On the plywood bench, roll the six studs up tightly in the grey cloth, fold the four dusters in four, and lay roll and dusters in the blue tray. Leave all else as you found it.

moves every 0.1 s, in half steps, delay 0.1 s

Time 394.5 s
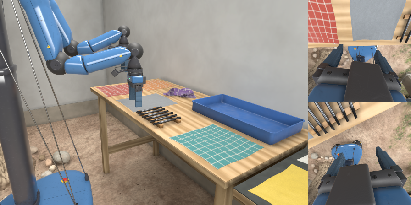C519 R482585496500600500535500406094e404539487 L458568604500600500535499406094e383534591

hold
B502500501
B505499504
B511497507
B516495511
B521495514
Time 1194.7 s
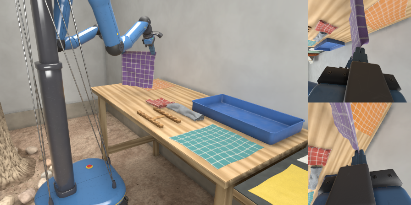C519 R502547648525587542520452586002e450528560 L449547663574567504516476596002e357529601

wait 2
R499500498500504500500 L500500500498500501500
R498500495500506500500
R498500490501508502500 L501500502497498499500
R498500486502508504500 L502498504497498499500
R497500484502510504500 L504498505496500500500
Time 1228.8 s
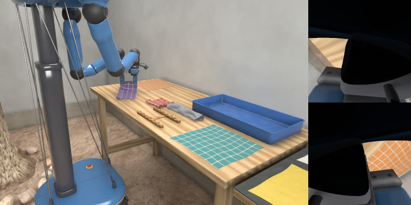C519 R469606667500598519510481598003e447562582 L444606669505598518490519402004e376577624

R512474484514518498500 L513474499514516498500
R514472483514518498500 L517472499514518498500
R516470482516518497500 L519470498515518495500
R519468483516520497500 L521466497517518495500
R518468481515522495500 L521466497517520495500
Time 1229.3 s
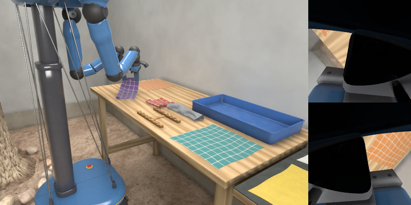C519 R472599663505595531523469592003e446567573 L448599669511595529477531408004e375577624

R518466481515522495500 L523466498515520495500
R519466483515520495500 L523466498515520494500
R522466481515520494500 L528464499515520494500
R522466481513520494500 L527464497513520494500
R522466481510520493500 L527464497512518493500
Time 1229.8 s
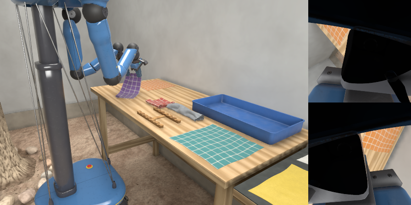C519 R478588658518588544540453579003e445571565 L456588668524588540462547421004e376577624

R521466482510518493500 L529468496510518493500
R521468484508516494500 L529468496509516496500
R524470485507516495500 L528468494507514497500
R524470485505514496500 L531468495505514496500
R527470486503512497500 L533470494503514497500
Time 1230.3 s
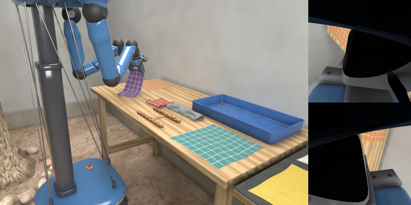C519 R484579653529583547550445567003e444572561 L464579667535583543452555432004e380577625

R529468487504512498500 L535468496504512498500
R533466486504514498500 L540466496504512498500
R537466486503514497500 L543466494503512497500
R540464487503512497500 L546466495503512497500
R543464488501512497500 L546464495503512497500
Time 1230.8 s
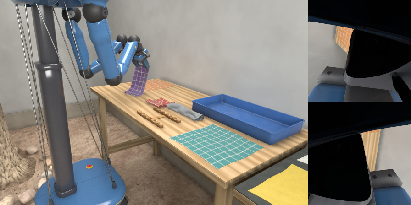C519 R493570649537581546556441559003e446571563 L475570666543581541446559440004e391576627

R544466490501512497500 L549464496504512498500
R545468489503512497500 L551466497502512499500
R545468489503512497500 L551468497501510497500
R546470491501510497500 L551468497503510497500
R547472493502510499500 L551470497502508499500
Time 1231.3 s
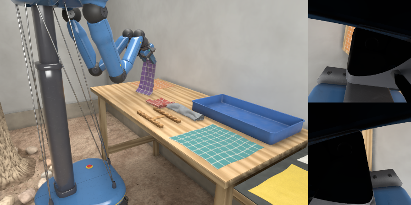C519 R505561646544579543561439551003e452568568 L489561665549579537441561447004e405572630

R546474495502508499500 L550474500502508499500
R544478496499508498500 L548478501501508497500
R543482499499506498500 L546482501501506497500
R541486499500506500500 L545486502500504500500
R542488501 L544490505500504500500
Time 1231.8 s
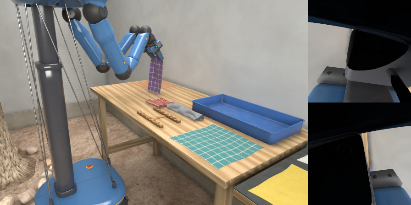C519 R518555646547579540564438546003e459564573 L503555665552578535438562452004e417567632

R543492503500504500500 L544490507500504500500
R545492504500504500500 L546492506500504500500
R546492506500504500500 L547492508500504500500
R547492508500504500500 L549492511500504500500
R548492510500504500500 L549492513
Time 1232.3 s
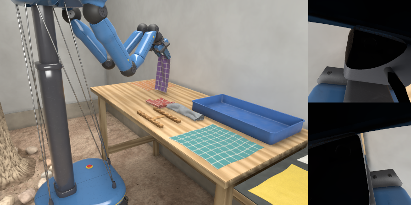C519 R530553647548579538566439544003e466560576 L516552667553579532436562454004e426561635

R548494510498502501500 L549494511498502501500
R548494510498502501500 L549494511499502503500
R546494510498504501500 L547494512499502503500
R543494509 L545494513500502500500
R541494508501502502500 L542494512500502500500
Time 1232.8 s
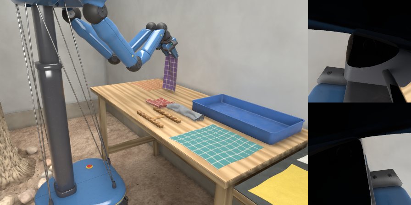C519 R544552650548580536568441543003e473553580 L530551670552580530434560455004e436553637

R537494510501502502500 L540494511498502501500
R533496510498502501500 L535494511498502501500
R530498509 L531496511
R525496507501500502500 L524498509
R518496505501500502500 L518498505501500502500
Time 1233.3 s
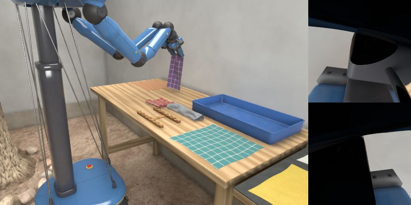C519 R553551653547581534569442543003e480547583 L540550673552581529433559455004e443545640

R510498502 L508498503
L501498502500500500500
L498498501
hold
hold
